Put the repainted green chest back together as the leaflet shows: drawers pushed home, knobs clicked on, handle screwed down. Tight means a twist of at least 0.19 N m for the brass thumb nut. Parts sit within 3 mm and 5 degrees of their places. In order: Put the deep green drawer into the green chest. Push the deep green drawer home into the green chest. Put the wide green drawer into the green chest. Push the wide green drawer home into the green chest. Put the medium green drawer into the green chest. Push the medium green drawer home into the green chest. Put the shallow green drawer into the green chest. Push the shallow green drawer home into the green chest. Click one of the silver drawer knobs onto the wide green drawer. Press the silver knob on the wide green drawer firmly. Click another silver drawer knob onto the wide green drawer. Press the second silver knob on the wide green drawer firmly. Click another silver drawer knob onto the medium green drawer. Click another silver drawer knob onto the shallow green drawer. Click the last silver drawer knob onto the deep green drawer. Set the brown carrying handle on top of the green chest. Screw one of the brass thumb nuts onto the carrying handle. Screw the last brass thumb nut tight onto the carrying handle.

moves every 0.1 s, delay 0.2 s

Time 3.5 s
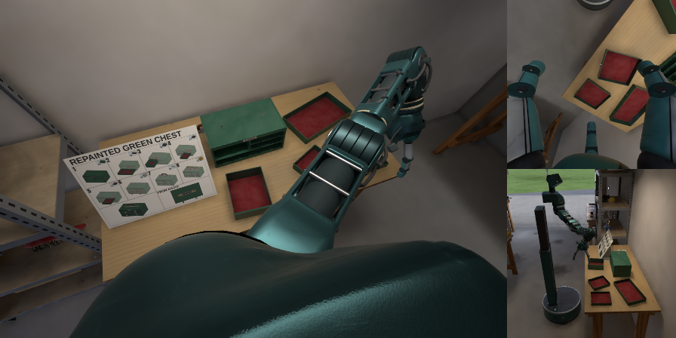C560 R590638345500600500453500588148t500416653i573542653m427542653e542585308 E472559

hold
B497500496
B488500485
B476501469
R503499495 B465501454
B456502442
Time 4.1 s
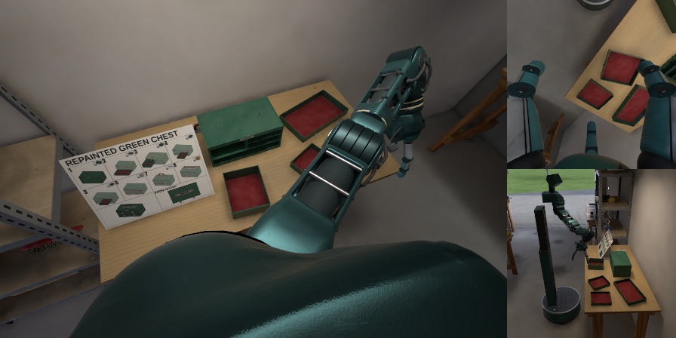C560 R590638345500600499453501588148t500416653i573542653m427542653e542585308 E472559

R505499493 B449503433
B444504427
B442504427
B444504429
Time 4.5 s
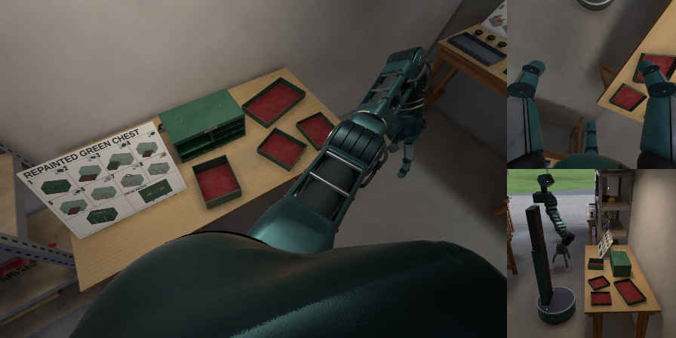C560 R590638345500600500453500588148t500416653i573542653m427542653e538585311 E472559

B448503434
B455503442
B463502453
B473501466
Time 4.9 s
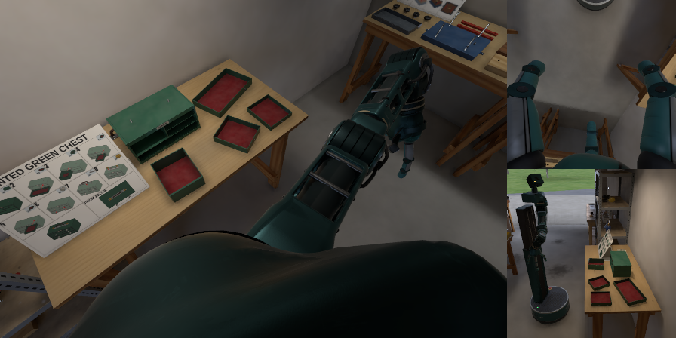C560 R590638345500600500453500588148t500416653i573542653m427542653e539585311 E472559

R496500504 B486501483
B496501491
R495501506 B500500487
B501500473
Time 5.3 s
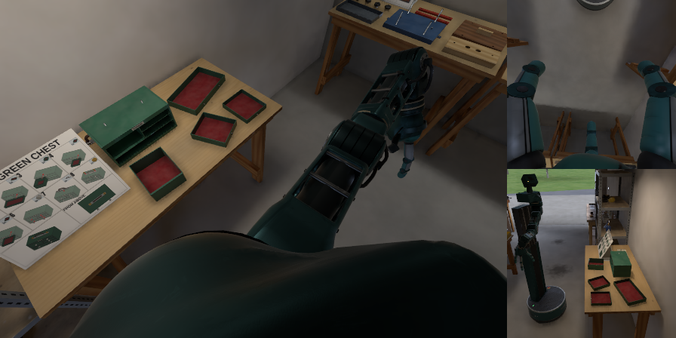C559 R590638346500600500453499588148t500416653i573542653m427542653e542585309 E472559

R501500500 B501500457
R505499496 B500501444
B499500435
R502500497 B500500429
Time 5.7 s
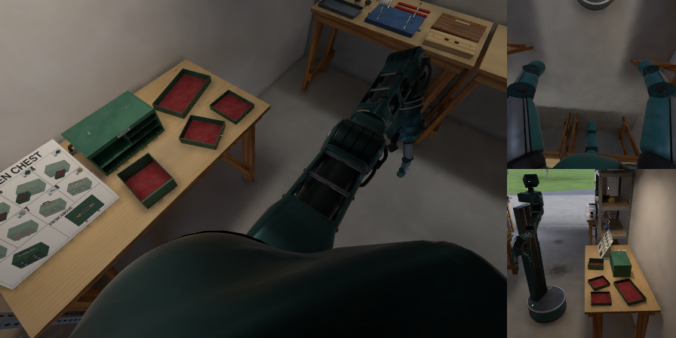C560 R590638345500600500453500588148t500416653i573542653m427542653e542585308 E472559

B500500425
R498500501 B500500424
B500501426
B501501432
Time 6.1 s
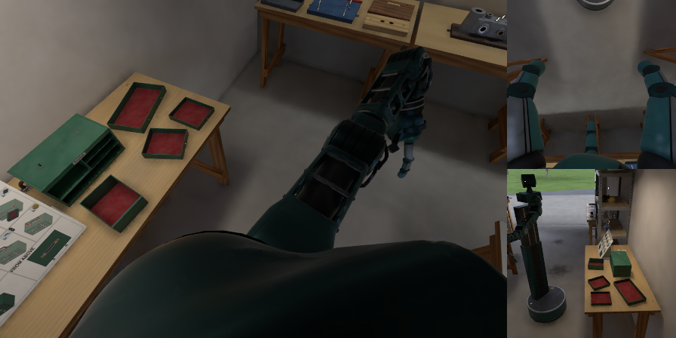C560 R590638345500600500453500588148t500416653i573542653m427542653e540585309 E472559

B500501440
B500501451
R498500500 B500501463
B500501478
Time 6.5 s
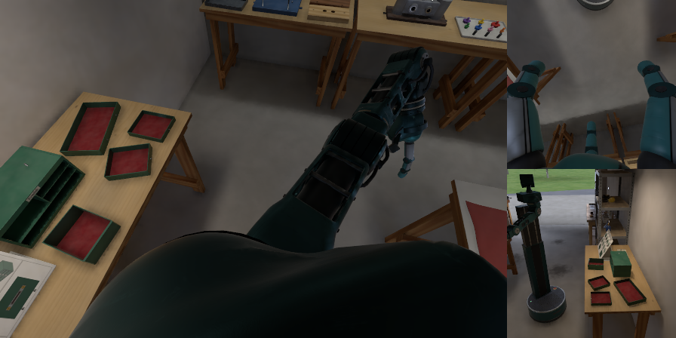C560 R590638345500600500453500588148t500416653i573542653m427542653e541585308 E472559

R497500501 B501501492
R497499502 B506501503
B515501508
B524501510
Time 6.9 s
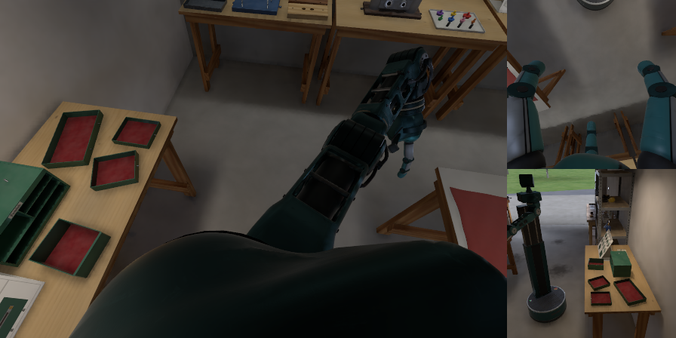C560 R590638345500600500453500588148t500416653i573542653m427542653e543585308 E472559

B533501511
B541501514
B548501518
B555501522
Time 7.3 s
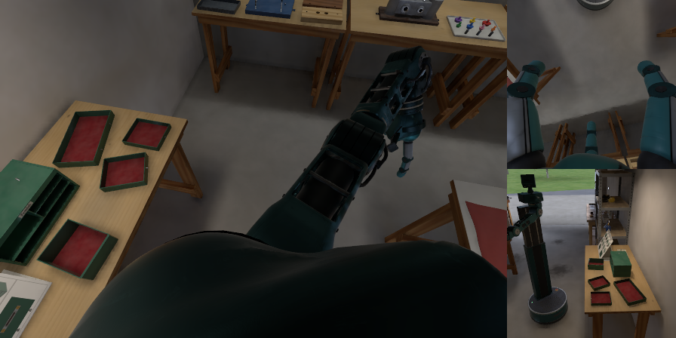C560 R590638346500600500453500588148t500416653i573542653m427542653e542585308 E472559

B560501526
B565501529
B568502531
B571502533
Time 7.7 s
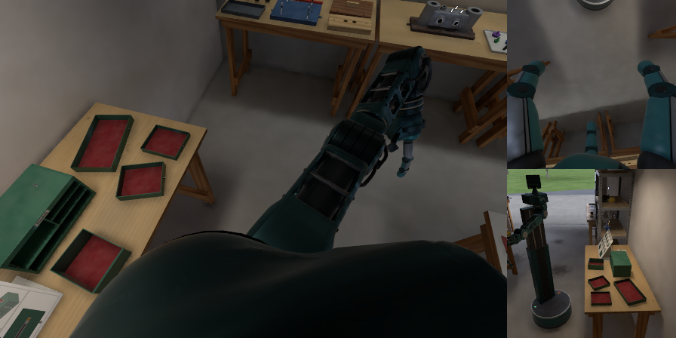C560 R590638345500600500453500588148t500416653i573542653m427542653e544585305 E472559

R498500501 B572502533
B572502532
B570502533
B568501532
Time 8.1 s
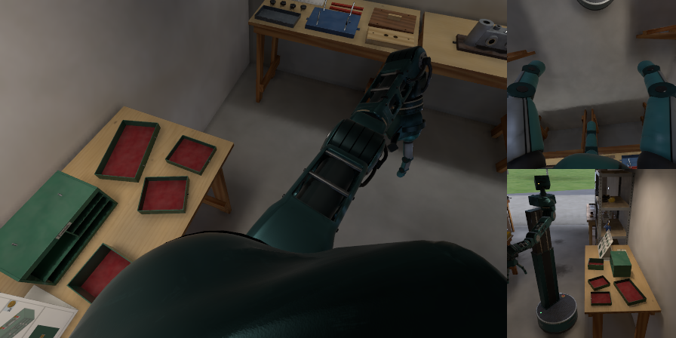C560 R590638345500600500453500588148t500416653i573542653m427542653e542585307 E472559

B564501530
B559501529
B553501527
B546501523
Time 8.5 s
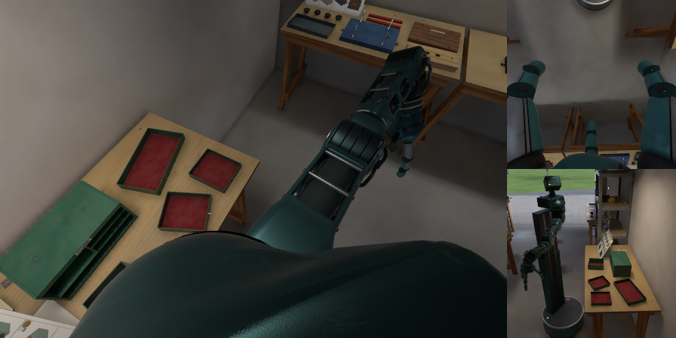C560 R590638345500600500453500588148t500416653i573542653m427542653e543585307 E472559

B539500519
B531500515
R502499497 B522500511
B512500508
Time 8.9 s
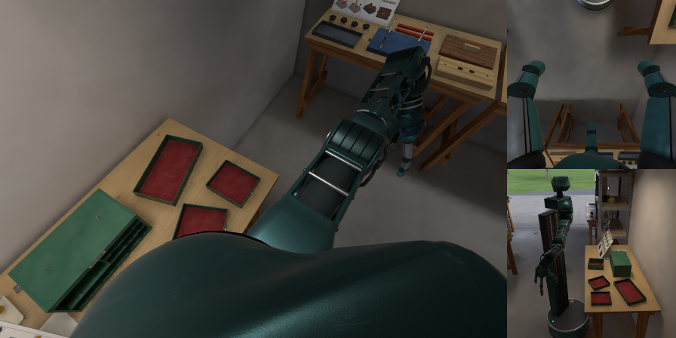C560 R590638345500600500453500588148t500416653i573542653m427542653e544585305 E472559

hold
hold
hold
hold
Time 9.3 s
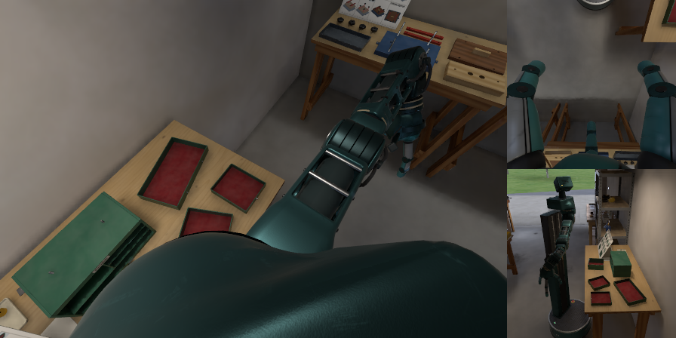C560 R590638345500600500453500588148t500416653i573542653m427542653e543585308 E472559

R499501501
hold
hold
hold
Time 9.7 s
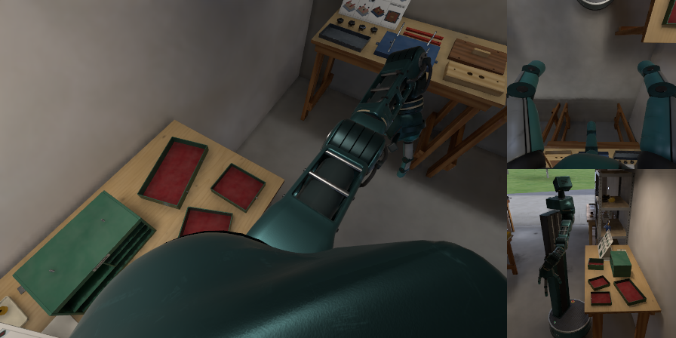C560 R590638345500600500453500588148t500416653i573542653m427542653e543585308 E472559

hold
E504500
E522499
E552499
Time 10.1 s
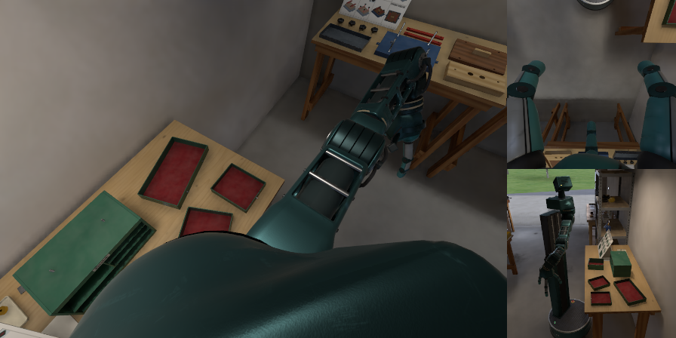C560 R590638345500600500453500588148t500416653i573542653m427542653e543585308 E472559

E586498
E617497
E639496
E650495
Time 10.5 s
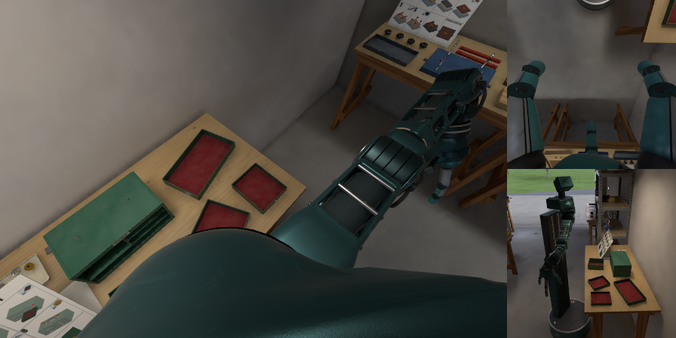C559 R620638314500600500481500598148t500416653i573542653m427542653e563585292 E489559

E648496
E634496
E610497
E577498
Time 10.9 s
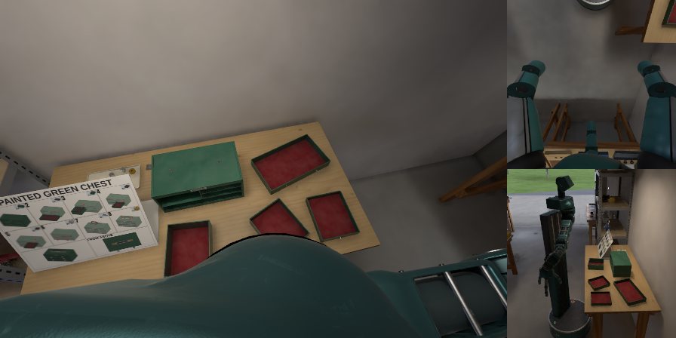C558 R645638238500600500535500594148t500416653i573542653m427542653e586585249 E521558

hold
hold
hold
hold
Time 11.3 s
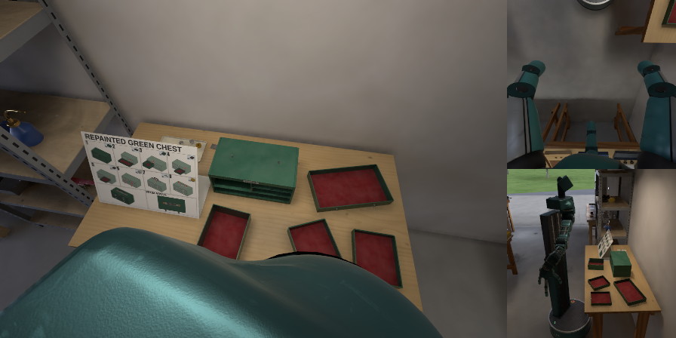C558 R640639191500600500563500577148t500416653i573542653m427542653e587586220 E539557

hold
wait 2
R498520514506499499500t500505500i496498500m504498500
R496541528512499498500t500511500i491495500m509495500
R493551534515499497500t500511500i490494500m510494500
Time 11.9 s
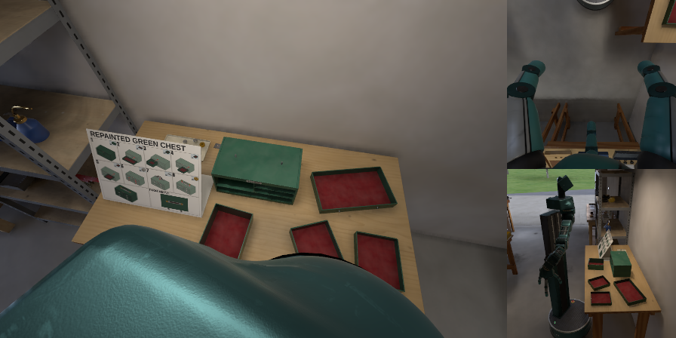C558 R640641191501600503564497577148t500417653i572541653m428541653e587588219 E540557

R492549535515499495500t500509500i491495500m509495500
R489549535514500493500t500506500i491495500m509495500
R487547537514500492500t500505500i491495500m509495500
R483544538514501491500t500505500i491495500m509495500
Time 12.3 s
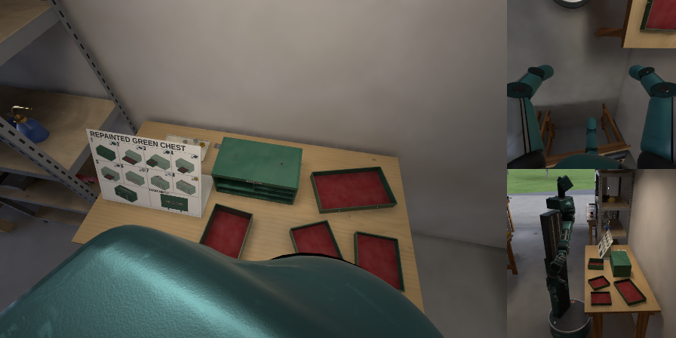C558 R637660204505598522562480576124t500429653i561535653m439535653e582600221 E540557

R480540540513501490500t500507500i491495500m509495500
R475536542512502490500t500508500i490494500m510494500
R471532543510504490500t500508500i490494500m510494500
R467528544509506491500t500508500i490494500m510494500
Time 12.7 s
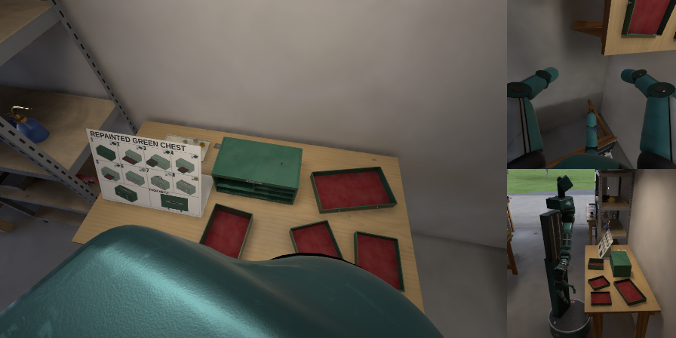C558 R630678221518590539559458569102t500437653i550529653m450529653e568621225 E540557

R463524544508507492500t500508500i490494500m510494500
R460519543507508494500t500508500i490494500m510494500
R458515542505509495500t500508500i489494500m511494500
R456511542504510497500t500511500i489494500m511494500
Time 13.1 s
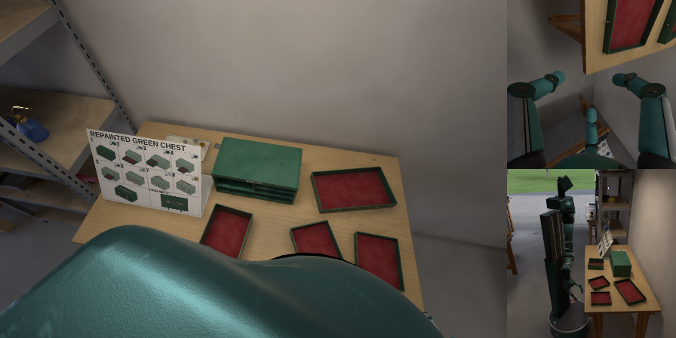C558 R614690242535581547559442556074t500448653i536521653m464521653e539641235 E540557

R455508542504511499500t500512500i490494500m510494500
R454505541504511500500t500513500i495497500m505497500
R454503540503510501500t500513499i496498499m504498499
R454501540503509502500t500503499i497498499m503498499
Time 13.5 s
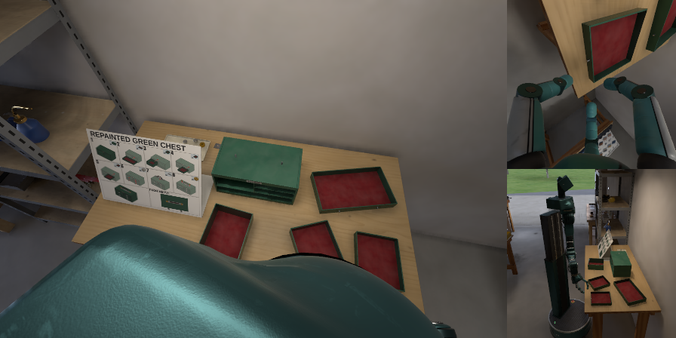C558 R597693258543578545565438545049t500460653i526515653m474515653e521646239 E540557

R454500540503509503500t500507497i488493495m512493495
R454500540502508505500t500502500i499500500m501500500
R453500539502506506500t500503501
R452500537502505508500t500502501
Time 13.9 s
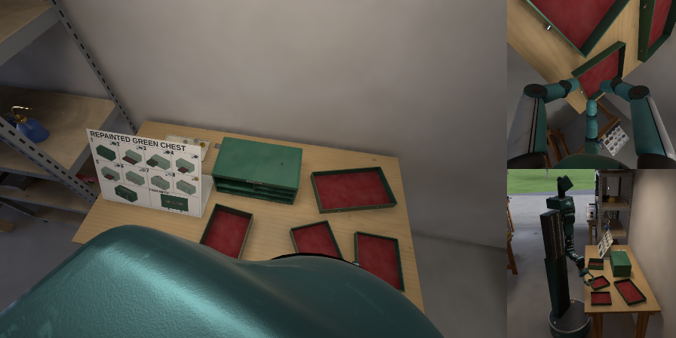C558 R575694277547578540573440532030t500471651i518510650m482510650e500647237 E540557

R450500535501505509500i498499499m502499499
R449499535500505510500t500510496i486492494m514492494
R450499534500504511500t500502499i498499499m502499499
R450500534499503512500t500499501i505503502m495503502
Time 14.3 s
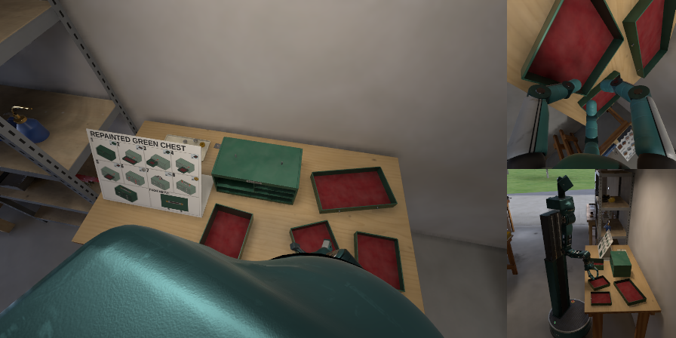C558 R556694290542583537581447526033t500473652i520512651m480512651e496646231 E540557

R449500534499503513500
R448500533497502514500
R449500533496501514500
R448500533494501513500
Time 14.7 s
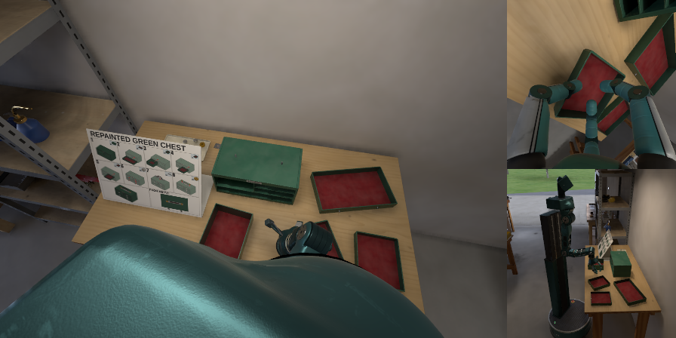C558 R534693303530589533590462522034t500474652i521512652m478512652e502647230 E540557

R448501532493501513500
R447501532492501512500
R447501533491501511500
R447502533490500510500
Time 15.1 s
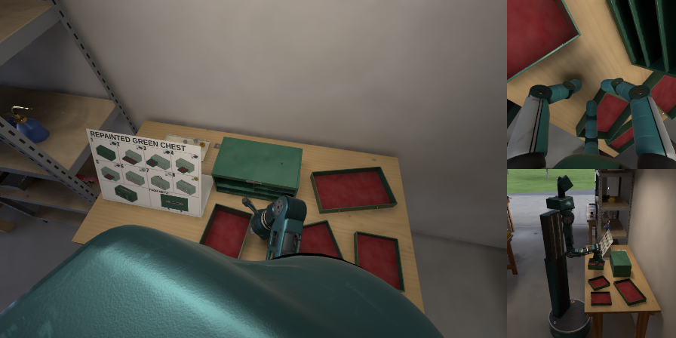C558 R512694315514596524595480522036t500474652i522513652m478513652e508647240 E540557

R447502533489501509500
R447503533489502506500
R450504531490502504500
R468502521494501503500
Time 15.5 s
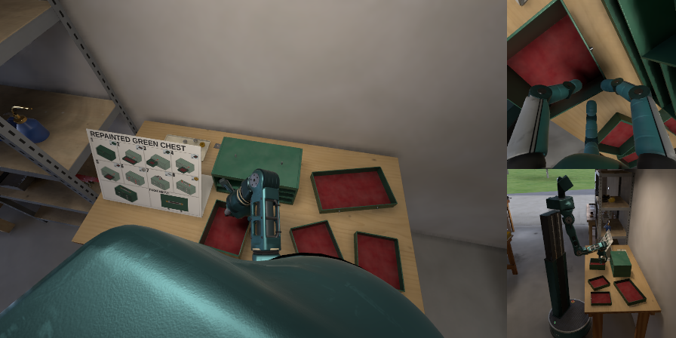C558 R489695328503600508597496522036t500474652i522513652m477513652e507645259 E540557

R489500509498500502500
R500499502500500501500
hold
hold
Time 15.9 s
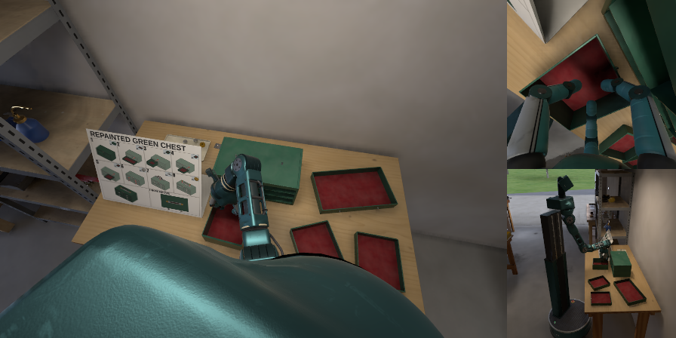C558 R478696334500600499598500521036t500474652i522513652m477513652e504641272 E540557

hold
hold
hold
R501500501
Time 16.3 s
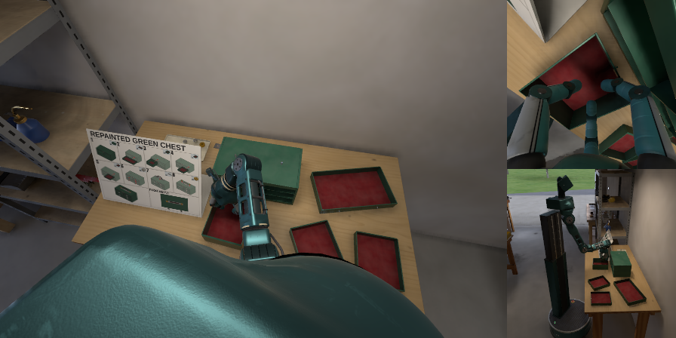C558 R478696334500600500598500521036t500474652i522513652m477513652e503641273 E540557

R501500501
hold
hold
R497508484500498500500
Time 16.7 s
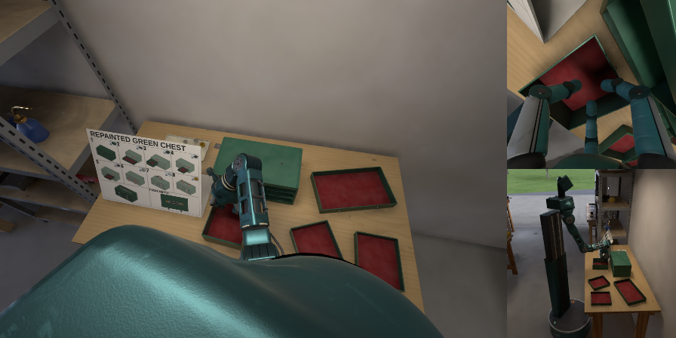C558 R478696335500600500598500521036t500474652i522513652m477513652e503641273 E540557

R495516468500497500500
R494518460500497500500
R494514463500497500500
R493510466
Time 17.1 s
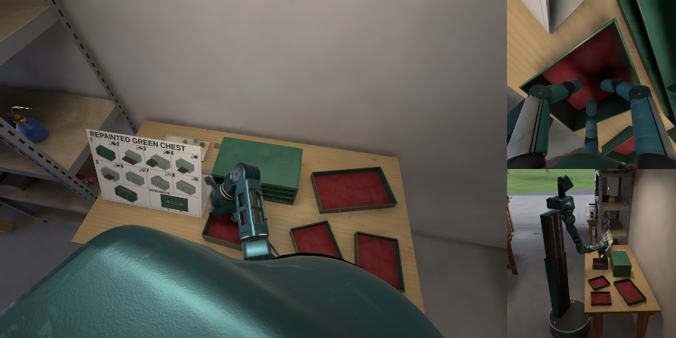C558 R477700326500600500597500524036t500474652i523513652m477513652e504643267 E540557

R492506470
R492503473
R493501475
R494501475
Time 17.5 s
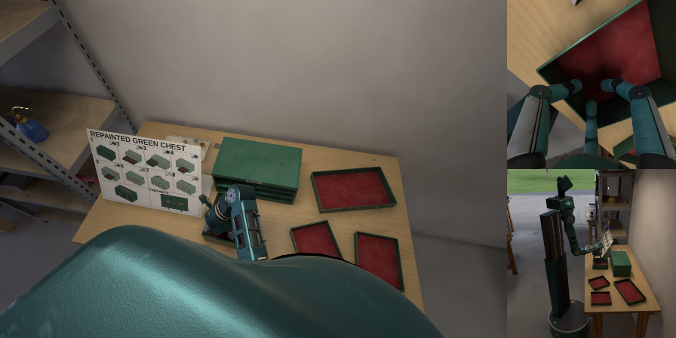C558 R473704311500600500597500526035t500474652i523513652m478513652e505647251 E540557

R494501475
R494500475
R494500476
R494500479m498501500
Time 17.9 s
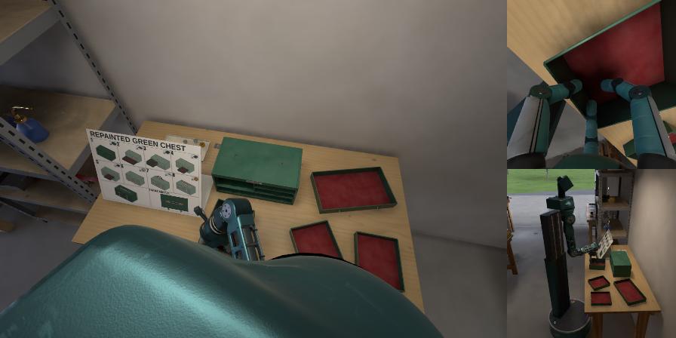C558 R471704302500600500597500526035t500474652i523513652m478513652e506647245 E540557

R496500485m498501501
R500497504499500501500
R505492523497500501500
R507487539493500502500
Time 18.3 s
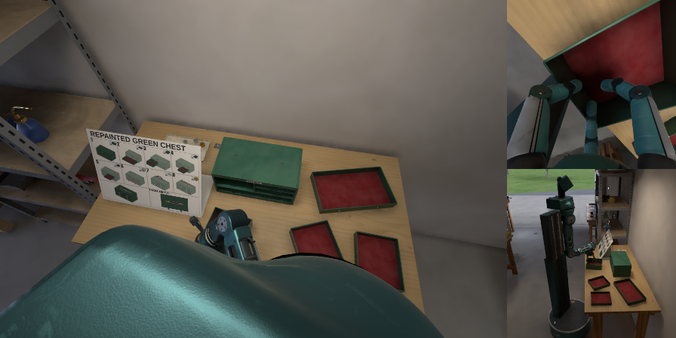C558 R469704295500600500597500526036t500474652i523513652m477513652e508647238 E540557

R507484546489500503500m501500499
R508486548487500503500
R508490547486500503500
R507493544487500503500
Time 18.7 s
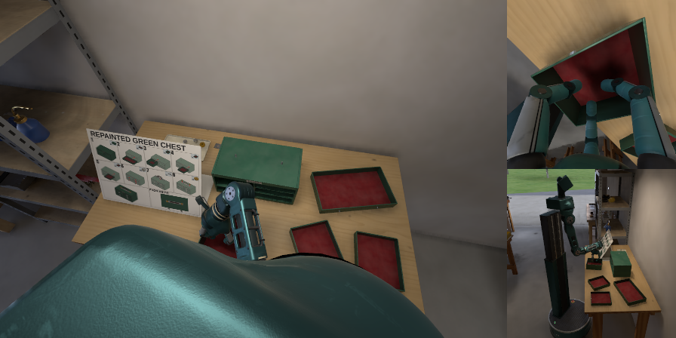C558 R471699311496599488596507526036t500474652i523513652m477513653e504646254 E540557

R506495540488500503500
R504498527492500502500
R502499512
hold
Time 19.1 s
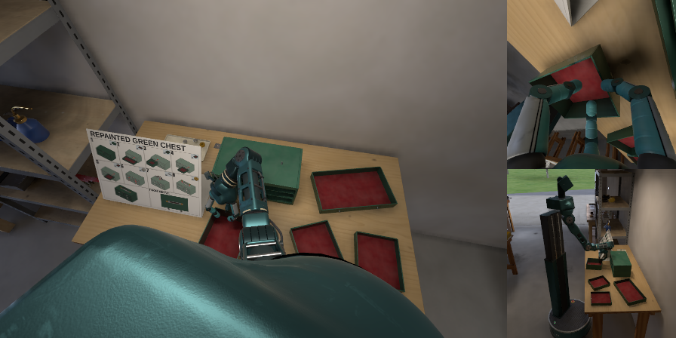C558 R474696328492595470596516524036t500474652i523513652m477513652e503636282 E540557

hold
R500500498
hold
hold
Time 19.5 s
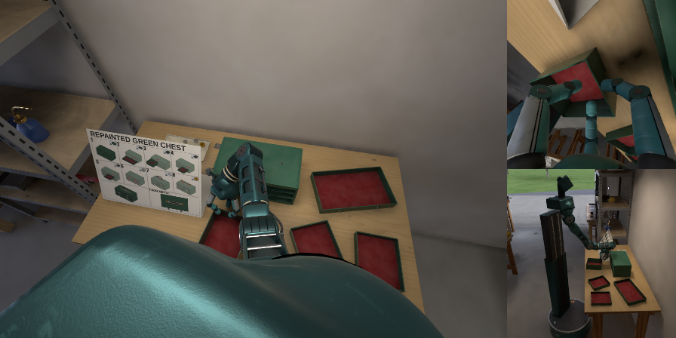C558 R474696330492595469596516523036t500474652i523513652m477513652e503633287 E540557

hold
hold
R500500499
hold
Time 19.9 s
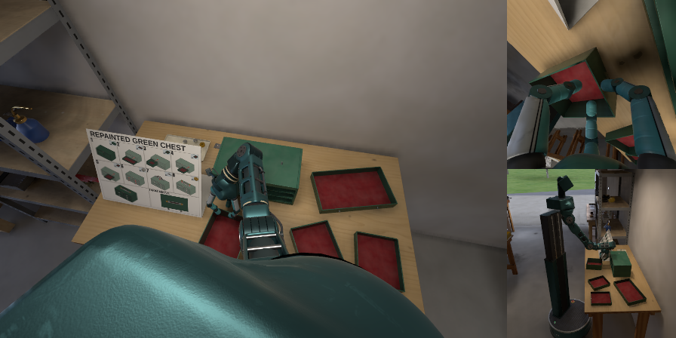C558 R474696329492595469596516523036t500474652i523513652m477513652e503633286 E540557

R500500499
hold
hold
R505502499500504500500
R509504498500508500500
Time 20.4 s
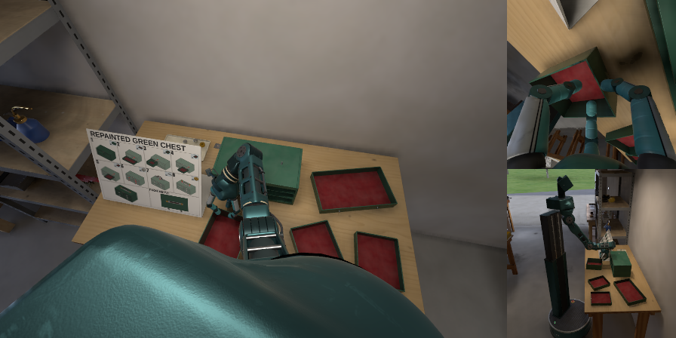C558 R474696329492595469596516523036t500474652i523513652m477513652e503633286 E540557

R507503498499507501500
hold
R501500500500500500500
hold
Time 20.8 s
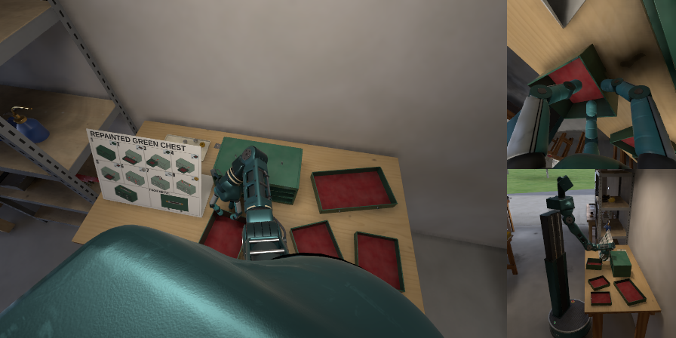C558 R477697329489594469597517516036t500474652i523513652m477513652e505635284 E540557

R500502500t500502500i498499500m501499500
R500512500t500504500i496498500m503498500
R501522501t500504500
R501524501501500499500t500504500i496498500m503498500
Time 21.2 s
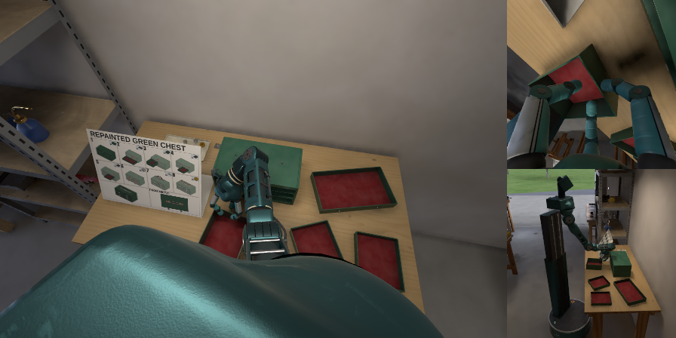C558 R477697328489594469597517516035t500474652i522513652m477513652e505635284 E540557

R500519501t500504500i496498500m503498500
R500511500t500504500i496498500m503498500
R500504500t500504500i496498500m503498500
Rt500504500i496498500m504498500
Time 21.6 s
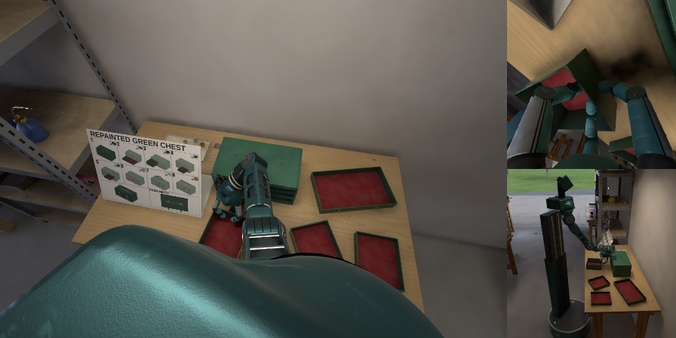C558 R477706329490595470597516516026t500480652i518510652m481511652e504633287 E540557

R500500500t500504500i496498500
Rt500504500i496498500m504498500
Rt500504500i499500500m504498500
Rt500504500m504498500
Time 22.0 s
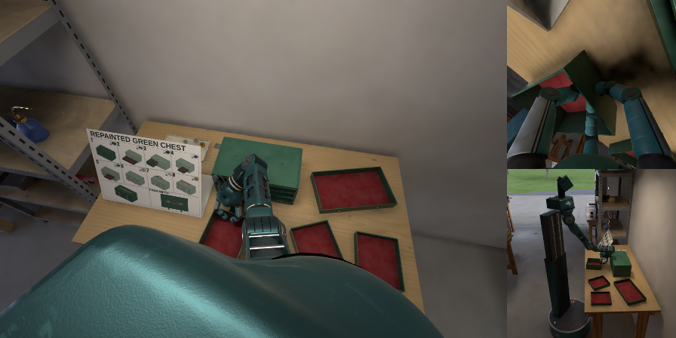C558 R477707329490595470597516516016t500485652i514508653m485509652e504633287 E540557

Rt500504500m504498500
Rt500504500m504498500
Rt500504500m504498500
Rt500505500m504498500
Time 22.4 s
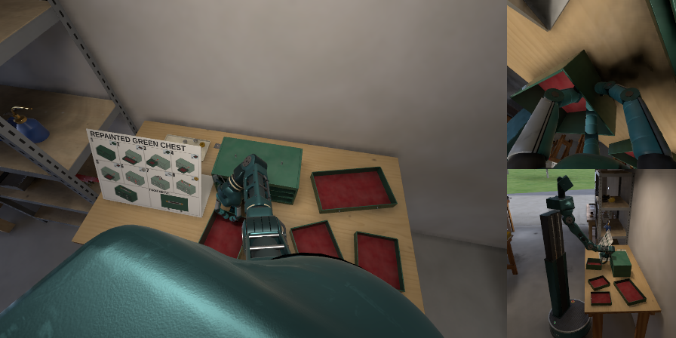C558 R477707329490595470597515516009t500490652i513508653m489506652e504633287 E540557

Rm504498500
R500498500t500502499i498499499
R500488500498500501500t500511493i485491492m514492491
R500479500t500521485i473484480m526485478
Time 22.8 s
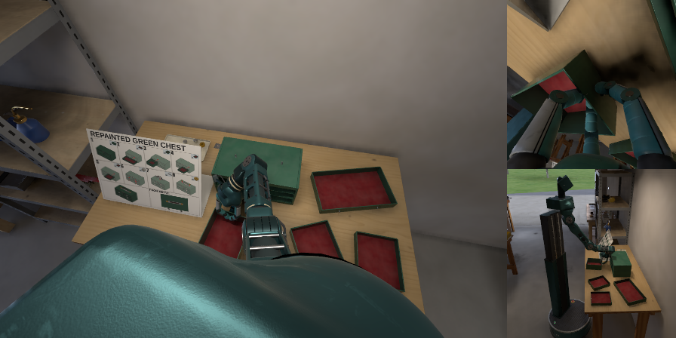C558 R477707329490595470597516516005t500493653i514508653m492505653e504633287 E540557

R500483500498500501500t500525483i469482476m529483474
Rt500521486i474485481m525486479
Rt500524484i472484478m527484476
R500498499t500526482i469482474m530483472
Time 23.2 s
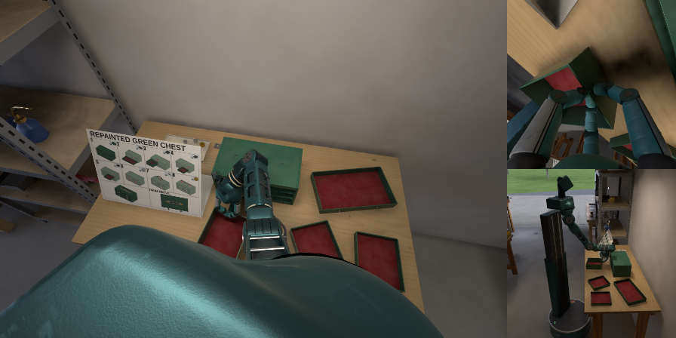C558 R477701329489594468597517516000t500494652i511506651m494503652e504634286 E540557

Rt500527480i467481472m531482470
hold
hold
R498498494498499500500
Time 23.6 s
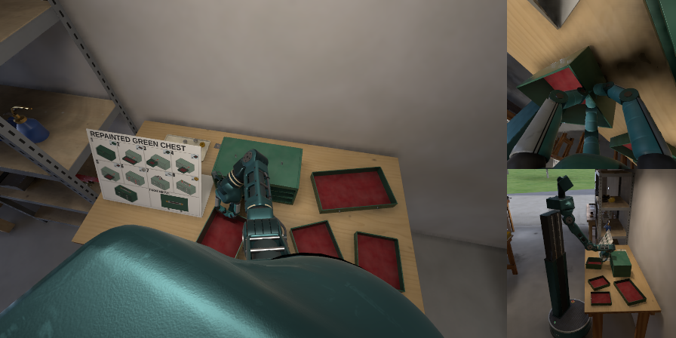C558 R477701328489594468597517516000t500494652i511506651m495503652e505634285 E540557

R495496486497498499500
R491495476496496499500
R488494469496495499500
R486495461497494500500
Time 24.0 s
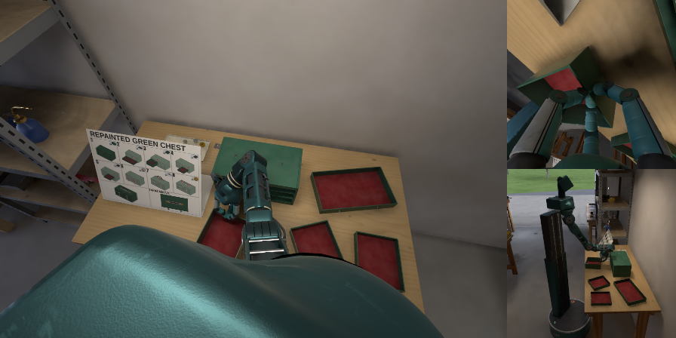C558 R476701326490594467597516517000t500494652i511506651m495503651e504635283 E540557

R485496456498493500500
R484496454498492500500
R485495455498492500500
R487494461498493501500
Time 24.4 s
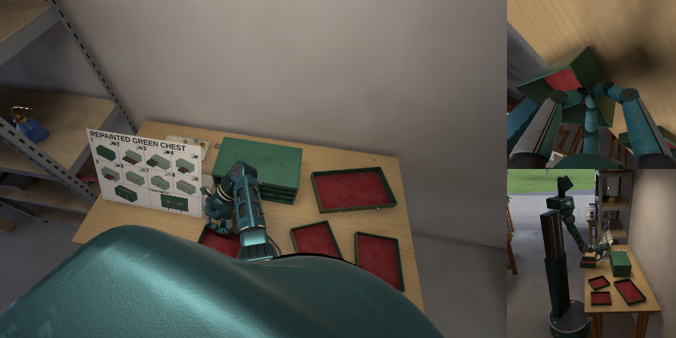C558 R470699310494593465596515525000t500495652i511506651m495503652e502641270 E540557

R490495468498494501500
R493496478498495500500
R496497486497497500500
R498497494
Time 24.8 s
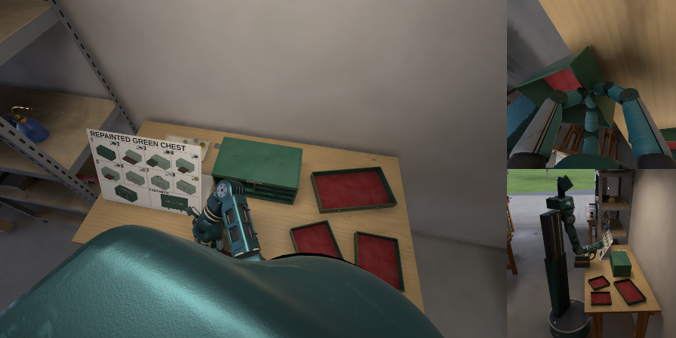C558 R465697293498593464592515536000t500495652i511506651m495503651e502646256 E540557

hold
R500499500
hold
B501500500
